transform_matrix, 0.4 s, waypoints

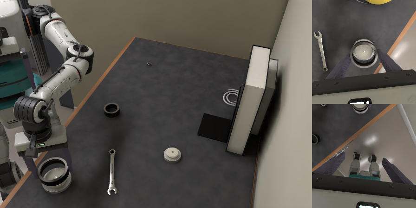R 368 61 219, 0 0 -100, 0 -100 0, 128. L 592 114 56, 0 0 -100, -18 -98 0, 89. Camera 1204 148 842, -65 33 -68, 44 90 2
right matrix: 1.000 -0.001 0.000 0.368 -0.001 -1.000 0.000 0.061 0.000 0.000 -1.000 0.219; gripper: 0.128
left matrix: 0.984 -0.175 -0.001 0.592 -0.175 -0.984 0.005 0.114 -0.002 -0.005 -1.000 0.056; gripper: 0.089

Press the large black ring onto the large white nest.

right matrix: 1.000 -0.001 0.000 0.368 -0.001 -1.000 0.001 0.062 0.000 -0.001 -1.000 0.219
left matrix: 0.984 -0.177 0.001 0.592 -0.177 -0.984 -0.003 0.114 0.002 0.003 -1.000 0.049; gripper: 0.079
